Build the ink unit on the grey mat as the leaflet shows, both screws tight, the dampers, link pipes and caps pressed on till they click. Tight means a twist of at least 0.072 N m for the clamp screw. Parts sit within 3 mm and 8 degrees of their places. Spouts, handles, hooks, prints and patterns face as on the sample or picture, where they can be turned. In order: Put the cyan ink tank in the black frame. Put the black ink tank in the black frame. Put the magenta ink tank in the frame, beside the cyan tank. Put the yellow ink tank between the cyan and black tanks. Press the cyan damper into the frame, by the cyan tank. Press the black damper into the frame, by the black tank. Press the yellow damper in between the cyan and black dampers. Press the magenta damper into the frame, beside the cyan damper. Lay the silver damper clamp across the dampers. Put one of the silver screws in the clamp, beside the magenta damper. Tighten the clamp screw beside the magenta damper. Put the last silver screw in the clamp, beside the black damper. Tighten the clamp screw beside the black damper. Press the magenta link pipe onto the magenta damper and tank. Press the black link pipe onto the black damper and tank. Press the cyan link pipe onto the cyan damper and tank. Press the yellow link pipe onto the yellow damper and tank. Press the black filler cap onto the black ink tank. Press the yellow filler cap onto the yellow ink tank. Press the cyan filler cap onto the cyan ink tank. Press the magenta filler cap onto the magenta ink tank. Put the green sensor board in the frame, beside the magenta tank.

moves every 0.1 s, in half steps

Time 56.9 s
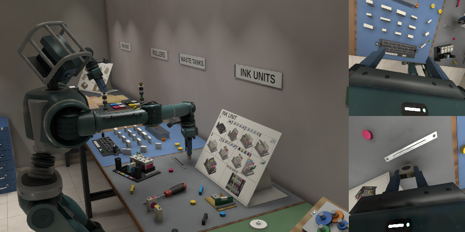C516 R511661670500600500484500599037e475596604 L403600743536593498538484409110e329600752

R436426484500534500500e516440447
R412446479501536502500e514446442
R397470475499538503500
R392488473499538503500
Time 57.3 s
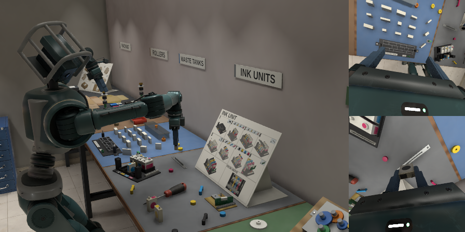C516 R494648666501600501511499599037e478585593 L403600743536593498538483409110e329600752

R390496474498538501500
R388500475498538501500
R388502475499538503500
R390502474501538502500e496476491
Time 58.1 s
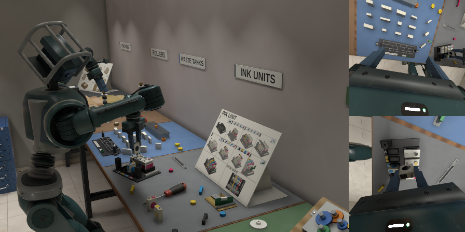C516 R448648655502600500561499580037e477576588 L403600743536593498538484409110e329600752

R424512481501528502500
R449516488499520503500
R476512495
R493504499500504500500
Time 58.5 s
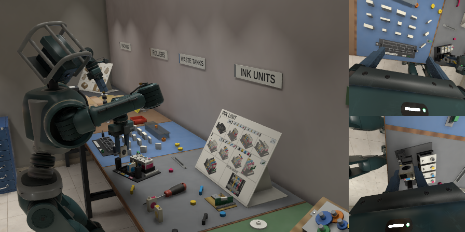C516 R436651652501600500572499570037e476576592 L403600743536593498538484409110e329600752

hold
R500500500500500500500
R500504500
R500520500
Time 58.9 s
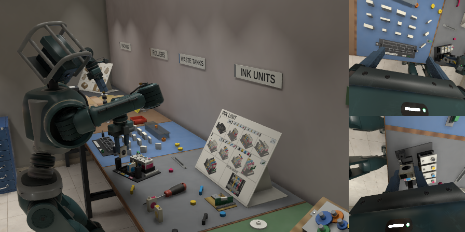C516 R436651652501600500572499569037e476576592 L403600743536593498538484409110e329600752

R501538502
R501550502
R500552500e503524512
R499542498e500516511
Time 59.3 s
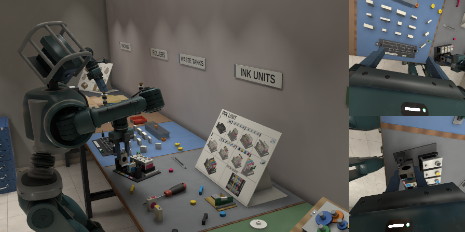C516 R436661653501600500572499569037e477581595 L403600743536593498538484409110e329600752

R500530500
R500524500
R500524500
R500522500
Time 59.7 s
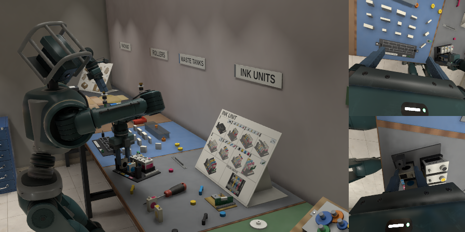C516 R436667653501600500572499569037e477584596 L403600743536593498538484409110e329600752

R501520497
R501522497
R501528497
R501530497
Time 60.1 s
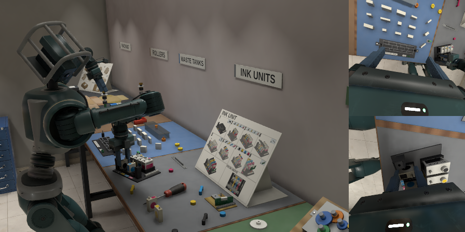C516 R436667653502600500572499569037e477584596 L403599743537593499538484409110e329600752

hold
hold
R501514497
R500502500
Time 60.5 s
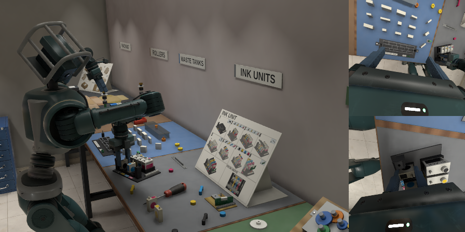C516 R436668653501600501572499569037e477584596 L403600743536593498538484409110e329600752

R500500500
hold
hold
hold
R500500500498500501510
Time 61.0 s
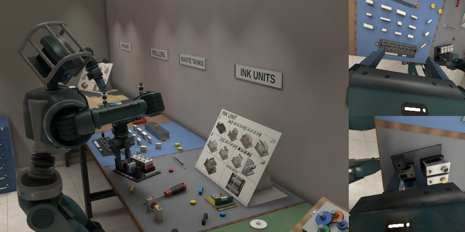C516 R436668653501600501572499569037e477584596 L403599743536593498538484409110e329600752

R500500500498500501508
hold
hold
R500496500
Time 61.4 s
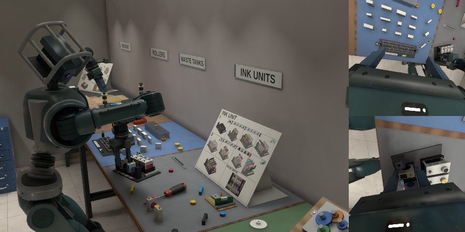C516 R436668653501600500572499569045e477584596 L403599743536593498538484409110e329600752

R500480500
R502462495500502500500
R510452474500514500500
R521454449500528500500
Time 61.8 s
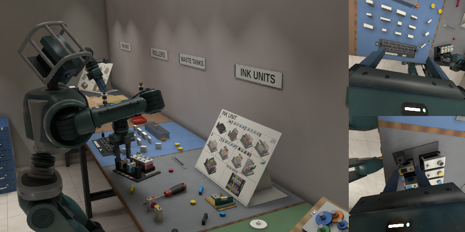C516 R437661650501600500575499566045e477580592 L403600743536593498538483409110e329600752

R534472422500538500500
R539488404500546500500e505482387
R543498398500550500500
R542502396498552501507
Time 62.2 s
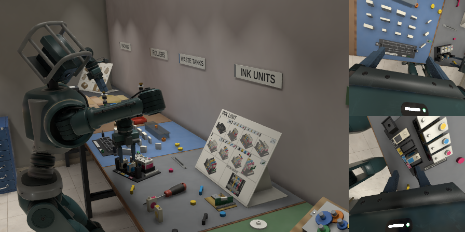C516 R445657632501600501592499539045e478577569 L403599743536593498538483409110e329600752

R542504396498550501500
R543502398498550501500
R543502398500550500500e445514369
R543502398497550499500e435522371
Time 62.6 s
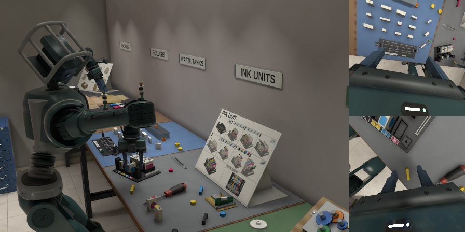C516 R454657610500600500600500503052e470580539 L403600743536593498538483409110e329600752

R545502397497550499500e422536377
R545502399500550500500
R543502398500550500500
R544502396497550499500
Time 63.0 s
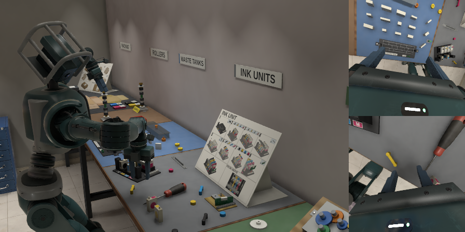C516 R463658588500600501594500466052e451590514 L403600743536593498538483409110e329600752

R546502397497550499500
R548502396498550501500
R548502396498550501500
R546502395497550499500
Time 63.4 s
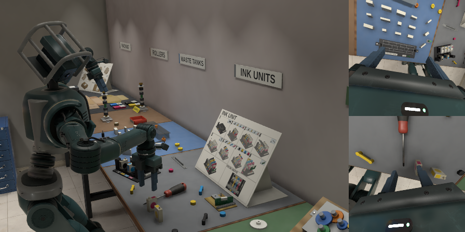C516 R472658566499600501575501434052e431601503 L403600743536593498538483409110e329600752

R545502399497550499500
R542502405497546499500
R534502424497536499500
R524500446499526498500
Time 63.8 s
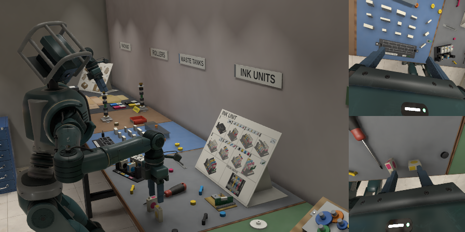C516 R480659547500600500550500413052e421605500 L403600743536593498538484409110e329600752

R514500472
R505500491500504500500
hold
hold
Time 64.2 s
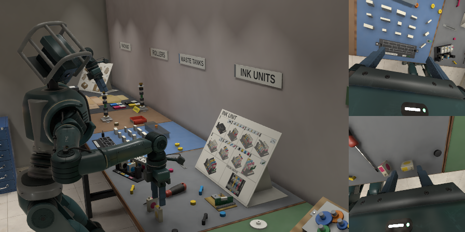C516 R482659543500600500545500410052e420605500 L403600743536593498538484409110e329600752

hold
hold
R497512497
R494526496e494510501
R496538495
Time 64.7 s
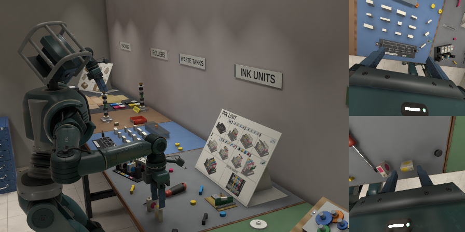C516 R481661542500600500545500411052e419606500 L403600743536593498538484409110e329600752

R499540498
R500536500
R500526500
R500514500
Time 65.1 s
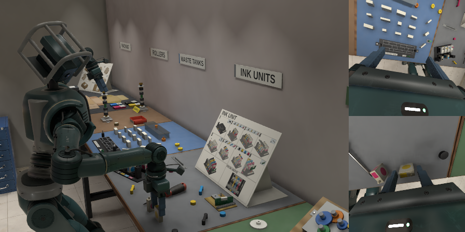C516 R481669542500600500545500411052e420606500 L403600743536593498538484409110e329600752

hold
hold
R500500500500500500473
hold
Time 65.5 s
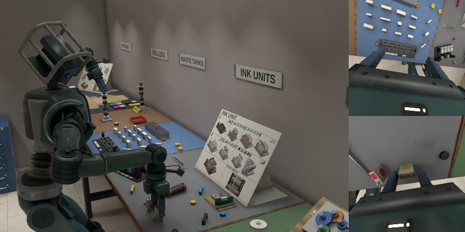C516 R481669542500600500545500411044e420605500 L403600743536593498538484409110e329600752

hold
hold
hold
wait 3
R500480500500494500500
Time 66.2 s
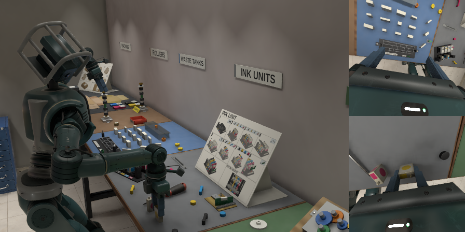C516 R481669542500600500545500411037e420605500 L403600743536593498538484409110e329600752

R499456503500488500500
R494432516500476500500
R487420534500462500500e512502503
R477426558498454501500
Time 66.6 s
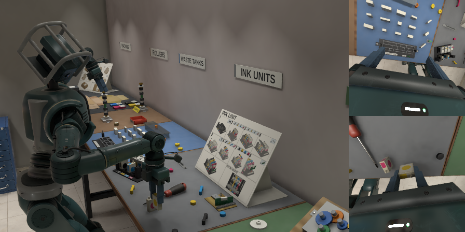C516 R480656546500600500560500420037e420606500 L403600743536593498538484409110e329600752

R471444578498452501500
R464468592500452500500
R461486600501452502500
R460496603501454502500
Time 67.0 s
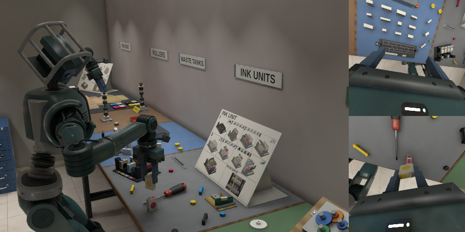C516 R473648564500600499584499446037e431600503 L403600743536593498538484409110e329600752

R460500603501454502500
R460500603502452499500
R460500603502452499500e590448561
R461500605503452501500e594440579
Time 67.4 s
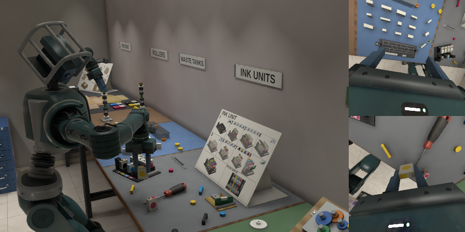C516 R464648586501600499598499478037e449590513 L403599743536593499538484409110e329600752

R462500604501454502500e593440597
R461502605501452502500
R461502605503452501500
R461500605502452499500
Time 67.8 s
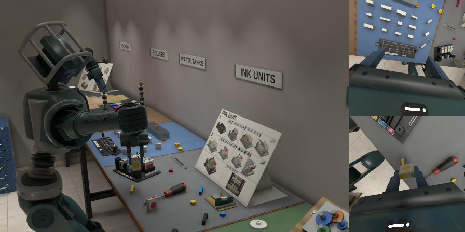C516 R456648608501600499599500514037e468580536 L403600743536593498538484409110e329600752

R462500604502454499500e552472630
R463500606503454501500e538478632
R463502606503452501500e527488630
R464504601503454501500e515496624
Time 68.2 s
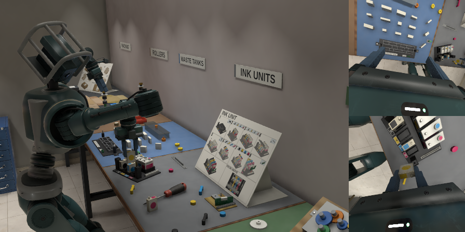C516 R448648630501600499588499547037e477575564 L403600743536593499538484409110e329600752

R467506593502458499500
R475512572502466499500
R483516547502476499500
R493512523503488501500
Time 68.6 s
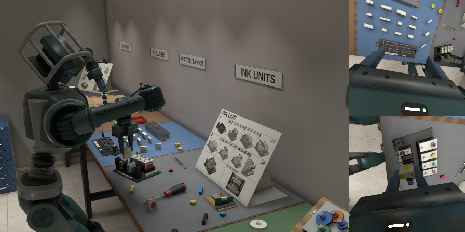C516 R442650646502600500574499568037e478576583 L403600743536593498538484409110e329600752

hold
R501500502500498500500
hold
hold
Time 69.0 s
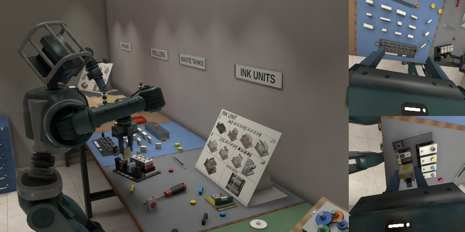C516 R442651647501600500572499570037e478577584 L403600743536593498538484409110e329600752

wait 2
R501500497
hold
R502500499
hold
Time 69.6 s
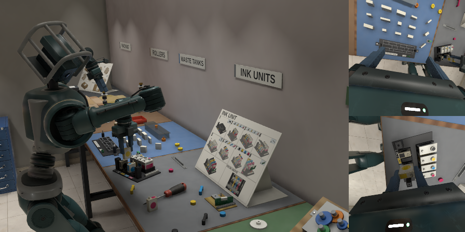C516 R442651647501600500572499570037e478577584 L403600743536593498538484409110e329600752

hold
hold
R500520500
R500540500500502500500
R500550500
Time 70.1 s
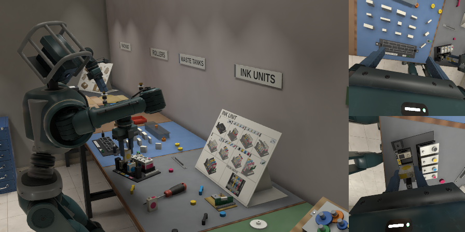C516 R442655647501600500572499569037e478579585 L403600743536593498538484409110e329600752

R500550500
R498542501
R499532498
R500524500
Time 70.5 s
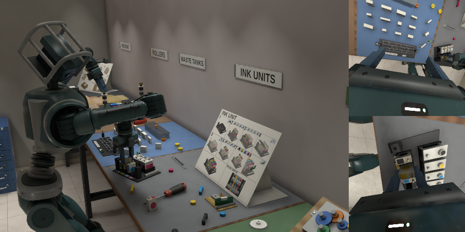C516 R442664647501600500572499569037e479584587 L403600743536593498538484409110e329600752

R500522500
R499522498
R499520498e499506507
R501520497
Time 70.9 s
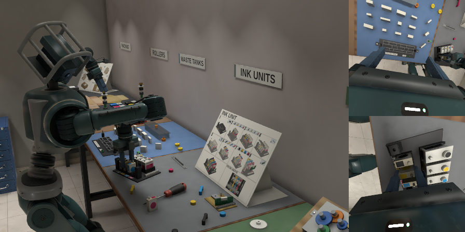C516 R442667647502600500572499569037e479586587 L403599743536593498538484409110e329600752

R501526497
R501526497
hold
hold
R501512497
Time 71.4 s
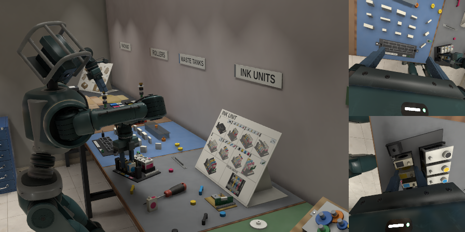C516 R442668647501600500572499569037e479586588 L403600743537593498538484409110e329600752

R502502499
R502500499
hold
hold
